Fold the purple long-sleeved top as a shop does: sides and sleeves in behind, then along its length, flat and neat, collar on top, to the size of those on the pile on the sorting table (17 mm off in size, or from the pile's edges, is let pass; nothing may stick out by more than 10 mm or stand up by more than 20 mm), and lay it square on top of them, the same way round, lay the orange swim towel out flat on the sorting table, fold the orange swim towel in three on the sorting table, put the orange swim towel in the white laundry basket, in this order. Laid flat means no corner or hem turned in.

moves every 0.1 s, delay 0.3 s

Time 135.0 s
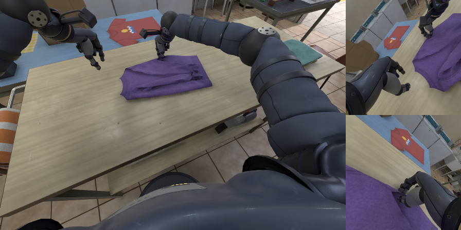C558 R487604409500600500464500593006t515535624i524555626m506556626r490540566l479539560e560549337 L436572355500600500498500400018t515476625i515430626m507456575r490460566l478461560e382555278 E485558

Rt500507500m500495499
Rt501510497i498497499m500496498
Rt503525490i496490496m499488493r500500497l500500498
Rt505537481i494482492m497481488l501500497
Rt505540477i494480490m496480487r500500497
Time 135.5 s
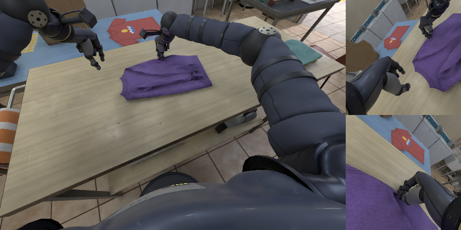C558 R487603408500600500464500593000t515537626i525549625m507551627r490540566l479539560e560549337 L436572355500600500498500400018t515476625i515430626m507456575r490460566l478461560e382555278 E485558

Rt505540478r500500497l501501497
Ri494481490m496480487r500500497
Rr500500497l500500498
Rr500500497l500500498
R500499499l500500498
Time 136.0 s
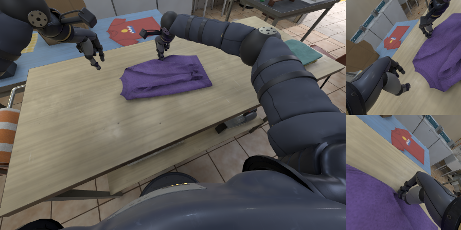C558 R487603408500600500464500593000t514539625i523549625m506551626r490540562l479539556e560549337 L436572355500600500498500400018t515476625i515430626m507456575r490460566l478461560e382555278 E485558

R501495498500501500500i493482491r500501497l500501498e502494500
R502490496500502500500l500501498e503491500
R502485492501503500500e507488499
R503483488502503500500t506540478r499501499l500501499e512488498
R504481485506503502500l500501499e520489497
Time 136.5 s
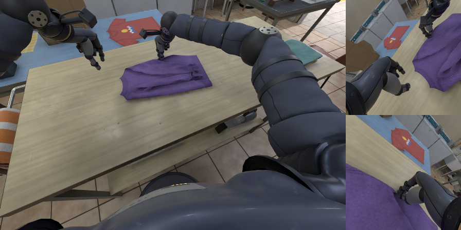C558 R487603408500600500465500594000t515540625i524548625m507551626r490540558l479540553e561549337 L436572355500600500498500400018t515476625i515430626m507456575r490460566l478461560e382555278 E485558

R504484483508503503500r499501499
R504490484507502503500r500502499
R503493489505501502500
R501497494503501501500
R500499498
